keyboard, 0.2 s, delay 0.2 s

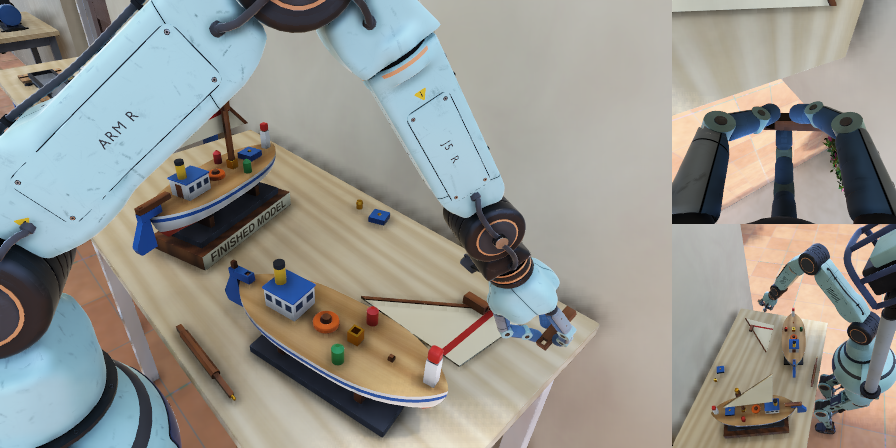R 301 519 474, 53 85 9, 84 -53 7, 16, tips 0 -13 145, 11 8 145, -18 10 149. Base. Camera 614, -1 57 82, 100 1 0

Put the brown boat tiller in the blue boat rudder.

> a13 r25 s16 i5 e4 l7 x15
